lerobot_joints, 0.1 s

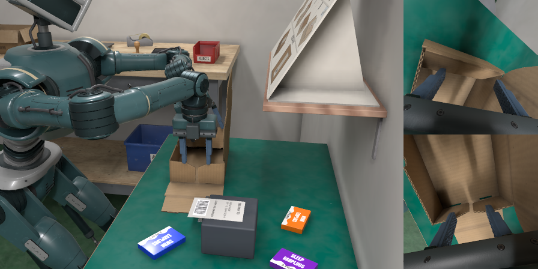R joints 100 33 -96 96 -82 87 -27, 473 -119 76, 2 1 -100, 100 0 2, 55. L joints 86 27 -82 109 65 -98 2, 474 76 76, 40 8 -91, 89 21 41, 90. Torso joints 267. Base. Camera 630 -1094 568, -13 91 -39, 99 14 -1
{"right_j1.pos": 100.2, "right_j2.pos": 32.7, "right_j3.pos": -96.4, "right_j4.pos": 96.2, "right_j5.pos": -82.1, "right_j6.pos": 87.2, "right_j7.pos": -27.0, "right_grip.pos": 50, "left_j1.pos": 86.1, "left_j2.pos": 26.8, "left_j3.pos": -81.6, "left_j4.pos": 109.5, "left_j5.pos": 65.0, "left_j6.pos": -98.4, "left_j7.pos": 1.9, "left_grip.pos": 82, "t1.pos": 267.4, "forward.pos": 0.0, "left.pos": 0.0, "turn_left.pos": 0.0}

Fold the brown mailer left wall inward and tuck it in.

{"right_j1.pos": 98.1, "right_j2.pos": 32.4, "right_j3.pos": -97.7, "right_j4.pos": 95.3, "right_j5.pos": -82.9, "right_j6.pos": 85.9, "right_j7.pos": -27.9, "right_grip.pos": 54, "left_j1.pos": 85.9, "left_j2.pos": 27.0, "left_j3.pos": -81.9, "left_j4.pos": 109.0, "left_j5.pos": 64.6, "left_j6.pos": -98.0, "left_j7.pos": 1.3, "left_grip.pos": 82, "t1.pos": 265.9, "forward.pos": 0.0, "left.pos": 0.1, "turn_left.pos": 0.0}
